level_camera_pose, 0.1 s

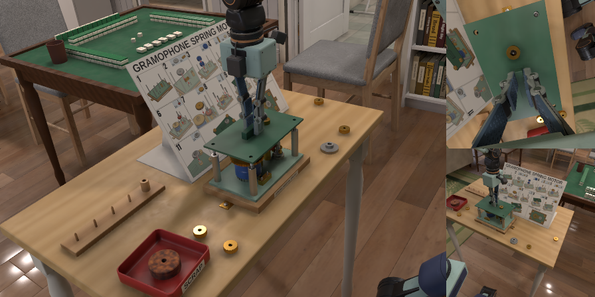R 20 469 844, 1 100 1, 79 0 -61, 13. Camera 611, -5 53 85, 100 10 0
R505617461501600501579500439013

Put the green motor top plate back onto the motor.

R505618461501600501579500439000
